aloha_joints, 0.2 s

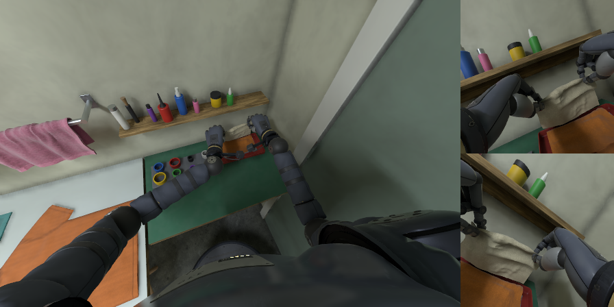R joints 8 14 -3 98 19 -24 -1, 644 -235 132, 69 12 -71, 71 5 70, 0, tips 15 46 123, 16 59 124, 7 45 62, -10 43 56, -22 42 51. L joints 39 8 -71 82 -44 -51 102, 624 -100 126, 67 -34 -66, -71 -4 -70, 0, tips 17 -39 125, 18 -53 126, 6 -45 63, -10 -43 56, -22 -42 51. Torso joints 730. Base. Camera 122 -17 653, 58 -14 -81, -23 -97 0
[0.676, 0.139, -1.245, 1.428, -0.768, -0.897, 1.777, 0.00, 0.017, -0.039, 0.125, 0.018, -0.053, 0.126, 0.006, -0.045, 0.063, -0.010, -0.043, 0.056, -0.022, -0.042, 0.051, 0.134, 0.242, -0.061, 1.718, 0.334, -0.412, -0.018, 0.00, 0.015, 0.046, 0.123, 0.016, 0.059, 0.124, 0.007, 0.045, 0.062, -0.010, 0.043, 0.056, -0.022, 0.042, 0.051, 0.730, 0.000, 0.000, 0.000]

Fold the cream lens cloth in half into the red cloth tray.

[0.674, 0.135, -1.242, 1.422, -0.784, -0.901, 1.786, 0.00, 0.016, -0.052, 0.121, 0.019, -0.039, 0.121, 0.006, -0.045, 0.063, -0.011, -0.043, 0.056, -0.022, -0.041, 0.050, 0.135, 0.244, -0.063, 1.711, 0.334, -0.397, -0.020, 0.00, 0.018, 0.064, 0.114, 0.019, 0.042, 0.116, 0.007, 0.045, 0.062, -0.010, 0.043, 0.056, -0.022, 0.042, 0.051, 0.730, 0.000, 0.000, 0.000]
